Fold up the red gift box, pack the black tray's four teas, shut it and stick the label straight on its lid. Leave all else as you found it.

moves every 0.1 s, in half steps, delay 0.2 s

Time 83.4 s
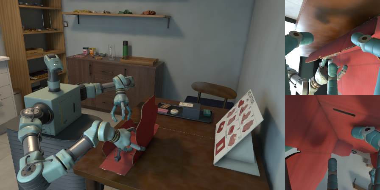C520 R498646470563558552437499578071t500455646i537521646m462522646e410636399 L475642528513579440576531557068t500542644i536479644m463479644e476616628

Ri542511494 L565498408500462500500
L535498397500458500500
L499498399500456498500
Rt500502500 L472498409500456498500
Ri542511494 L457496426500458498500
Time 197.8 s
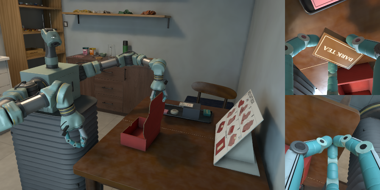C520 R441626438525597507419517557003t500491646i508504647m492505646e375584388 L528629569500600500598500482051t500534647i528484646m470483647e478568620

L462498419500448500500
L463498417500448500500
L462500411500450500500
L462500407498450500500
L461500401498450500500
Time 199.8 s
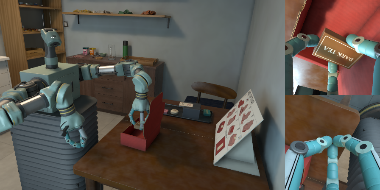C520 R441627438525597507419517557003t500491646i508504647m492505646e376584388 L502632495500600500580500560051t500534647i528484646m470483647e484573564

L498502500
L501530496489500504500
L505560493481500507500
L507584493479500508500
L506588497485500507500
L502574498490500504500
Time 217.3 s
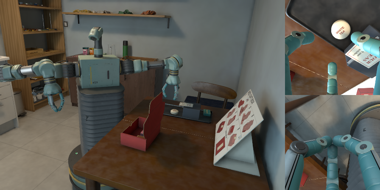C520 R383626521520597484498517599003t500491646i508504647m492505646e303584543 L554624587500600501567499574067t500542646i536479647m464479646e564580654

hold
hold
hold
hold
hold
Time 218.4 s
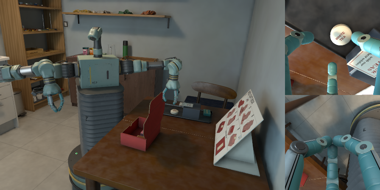C520 R383626520520597484498517599003t500491646i508504647m492505646e303584543 L555635588500600501570499571069t500543646i536479647m464479646e564583656

L526566496
L520552497
L510534498
hold
L500504500
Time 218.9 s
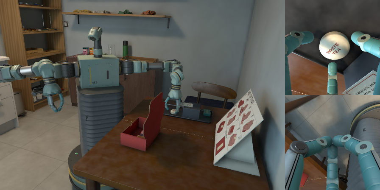C520 R383626520520597484498517599003t500491646i508504647m492505646e303584543 L560650587500600500572500569069t500543646i537479647m463479646e564587657

hold
hold
Lt500495500i495502500m504502500
hold
Lt500495500i495502500m504502500
Lt500495500i495503500m504502500
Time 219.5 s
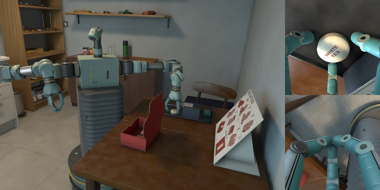C520 R383626520520597484498517599003t500491646i508504647m492505646e303584543 L560651587500600500572500569068t500542646i537479647m463479646e564588657

Lt500495500i496503500m504502500
Lt500495500i496503500m504502500
Lt500495500i495503500m504502500
Lt500501500i495503500m499500500
Lt500498499i497502499m502502499
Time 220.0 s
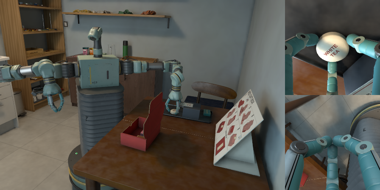C520 R383626520520597484498517599003t500491646i508504647m492505646e303584543 L560651587500600500572500569053t500534647i529483647m469482647e564588657

Lt500494498i494504497m507505498
Lt500490497i491505496m513507496
Lt500490497i490506496
hold
hold
L494484503
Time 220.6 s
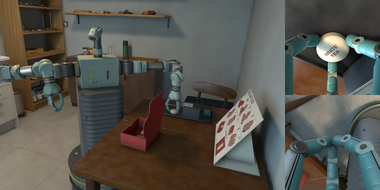C520 R383626520520597484498517599003t500491646i508504647m492505646e303584543 L560651587500600500572500569050t500533646i527484646m470482646e564588657

L485460505m511507497
L470430501
L449404497
L429402478500502500500
L413418452500504500500e506458428
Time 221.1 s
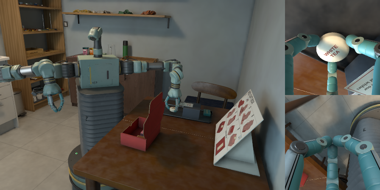C520 R383626520520597484498517599003t500491646i508504647m492505646e303584543 L558645587500600500572500569050t500533646i527484646m470482646e563587658

L405442429500506500500e504456396
L400462414502508502500
L398474404500510502500
L398480400500510502500
L401484395500508500500
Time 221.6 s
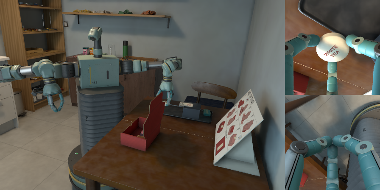C520 R383626520520597484498517599003t500491646i508504647m492505646e303584543 L543632578501600500574500567050t500533646i527484646m470482646e564580644

L408486390500508500500
L417490382498508500500
L428494376498508500500
L438500373498508500500i489505497m511508497
L445502369
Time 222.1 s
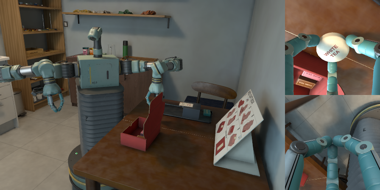C520 R383626520520597484498517599003t500491646i508504647m492505646e303584543 L524629557500600501578499563050t500533646i527484646m470482646e560575617

L451502370498506500500
L456502374
L461502377
L465504380498502500500
L468504384
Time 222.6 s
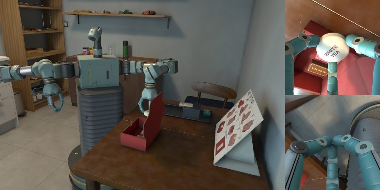C520 R383627520520597484498517599003t500491646i508504647m492505646e303584543 L512630529500600501580500559050t500533646i527484646m469483647e548574592

L470504385
L470504387
L470504387
L476504407
L484502440
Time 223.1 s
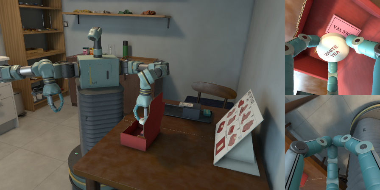C520 R383627520520597484498517599003t500491646i508504647m492505646e303584543 L507631508500600501581500559050t500533646i527484646m469483647e532574574

hold
hold
L502496502
hold
hold
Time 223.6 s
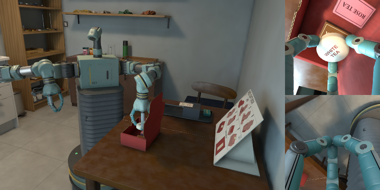C520 R383627520520597484498517599003t500491646i508504647m492505646e303584543 L503632495500600500581500559050t500533646i527484646m469483647e519575564

L503522493496500501500
L506548487494498503500i491506497m512507496
L508568486494498503500
L505568493
L502556500
L500540502
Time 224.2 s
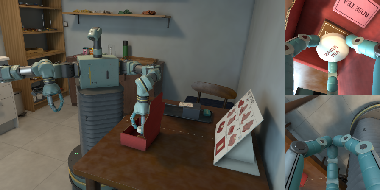C520 R382627520520597484498517599003t500491646i508504647m492505646e303584543 L504638493499600498580502559050t500533646i527484646m470483646e519579564

L501522504498500500500
Lt500494499i493504498m509506497
L501502504t500498499i498501499m503502499
Lt500501500i501500500m499500500
Lt500502500i502499500m498499500
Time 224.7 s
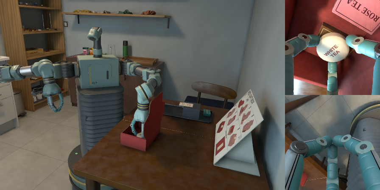C520 R382627520520597484498517599003t500491646i508504647m492505646e303584543 L504646493499600497580503559050t500533646i527485646m470483646e520585564

Lt500502500i502499500m498499500
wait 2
Li502498500m501500500
L501494504t500501500m501500500
L501476504
L501452506
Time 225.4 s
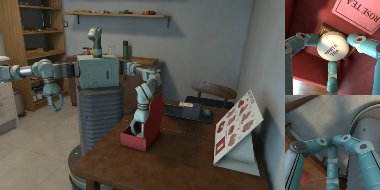C520 R382627520520597484498517599003t500491646i508504647m492505646e303584543 L504646493499600497580503559056t500536646i530483646m467481646e520585564

L498424513504500497500
L496410525508500497500t500505500i504498500m496498500
L504424558t500506500i506497500m495497500
L516450595i505497500
L530474625
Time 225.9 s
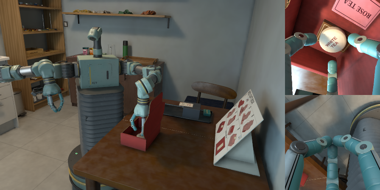C520 R383627520520597484498517599003t500491646i508504647m492505646e303584543 L504639493499600498580502559058t500537646i532482647m468481646e520579564

L536486640
L537488646500496500500
L537490646500492500500
L539490645502486502500
L543492645502478502500
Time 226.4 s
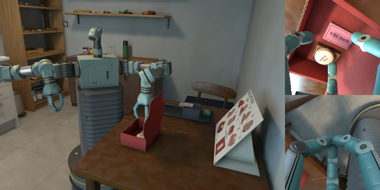C520 R383626520520597484498517599003t500491646i508504647m492505646e303584543 L508631512500600500580500559069t500542646i537479647m463479646e538574580

L547492644502472502500
L551494641500466500500
L561494632500460500500
L571492620500454500500
L586492597502450502500
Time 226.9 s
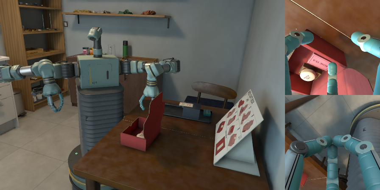C520 R383627520520597484498517599003t500491646i508504647m492505646e303584543 L516629540500600500572500569069t500542646i537479647m463479646e555575603

L596492577502450502500
L607492557502450500500
L611492546502450500500
L614490539500450500500
L614490535500450500500
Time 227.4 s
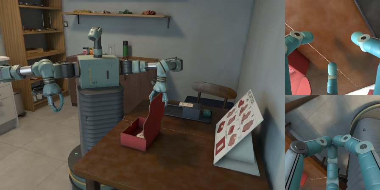C520 R383626520520597484498517599003t500491646i508504647m492505646e303584543 L534628561500600500545500589069t500542646i537479647m463479646e562578625

L616490535500450498500
L614492535500450498500
L616492535500450498500e501498532
L614490535500448500500e500496526
L615490533500448500500
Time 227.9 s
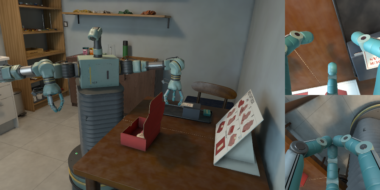C520 R383626520520597484498517599003t500491646i508504647m492505646e303584543 L554627568500600500516500599069t500542646i537479647m463479646e564579637

L613490533500448500500
L613490533500450498500
L614490535500450498500
L614490535500450498500
L614490535502450498500
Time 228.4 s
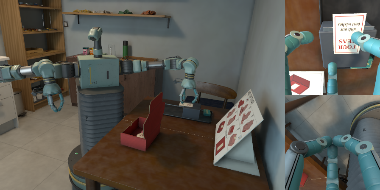C520 R383626520520597484498517599003t500491646i508504647m492505646e303584543 L579626574499600500477500597069t500542646i537479647m463479646e564579642

L613490533502450498500
L613492533502450498500
L611504534500450498500
L607522532500452498500
L582556527500464498500
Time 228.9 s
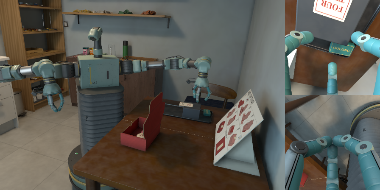C520 R383626520520597484498517599003t500491646i508504647m492505646e303584543 L600624580500600500449500586069t500542646i537479647m463479646e564578638

L550586518500478498500
L522580508
L507550505500496498500
hold
hold
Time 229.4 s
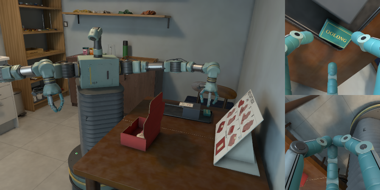C520 R383626520520597484498517599003t500491646i508504647m492505646e303584543 L617635585500600500429500570069t500542646i537479647m463479646e564582630

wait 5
L496496501
hold
hold
hold
L496518503500502500500t500502500i501499500m499499500
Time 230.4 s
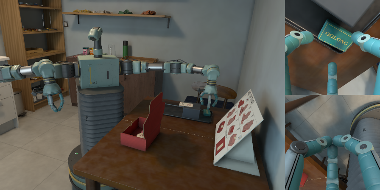C520 R383626520520597484498517599003t500491646i508504647m492505646e303584543 L617638585500600500428500570069t500542646i537479647m463479646e564583631

L497538505
L497554505500504502500
L499554504i501500500m499500500
L498546502
L496538503
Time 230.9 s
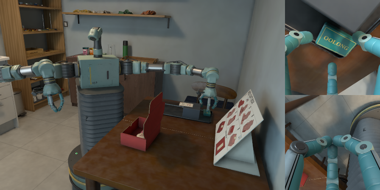C520 R383626520520597484498517599003t500491646i508504647m492505646e303584543 L617644585500600500429500570071t500544646i538478646m463478646e564586631

L496524503
hold
hold
hold
hold
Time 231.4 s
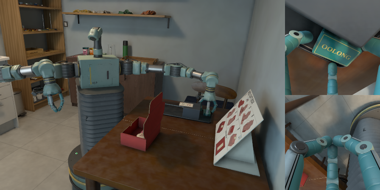C520 R383626520520597484498517599003t500491646i508504647m492505646e303584543 L617650585499600500429499571072t500544646i538478646m462478646e564589632

Lt500496500i496502500m503502500
Lt500495500m504502500
Li496502500
Lt500496500i496502500m504502500
Lt500496500i496503500m504502500
Lt500496500i496503500m504502500
Lt500496500i496503500m504502500
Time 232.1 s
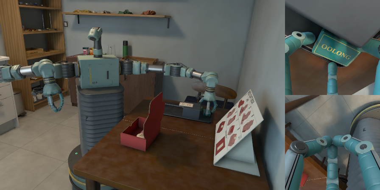C520 R383626520520597484498517599003t500491646i508504647m492505646e303584543 L617650585500600500429500571065t500540646i534480647m464479646e564589632

Lt500496500i496502500m504502500
Lt500496500i500499500m504502500
Lt500496500i501499500m499500500
Lt500499500i496502499m502502500
Lt500496499i491505498m507505499
